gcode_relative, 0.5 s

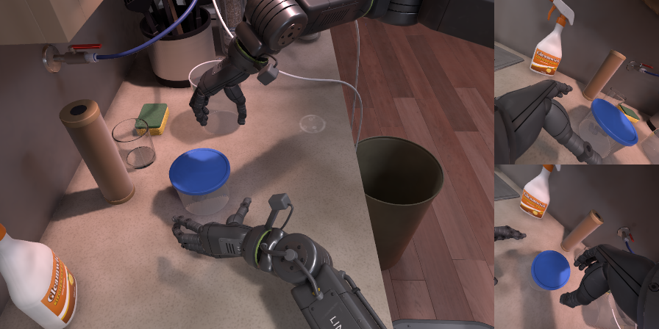R 624 -229 1102, 0 0 -100, 100 -4 0, 54, tips 13 6 105, 18 72 105, 4 73 106, -10 73 102, -23 75 92. L 641 -107 997, 33 -88 -34, -94 -35 0, 81, tips 13 24 95, 17 -103 97, 3 -104 96, -11 -104 93, -24 -100 76. Camera 522 270 1506, 9 -69 -72, -100 -6 -7

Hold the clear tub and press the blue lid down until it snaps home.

M2
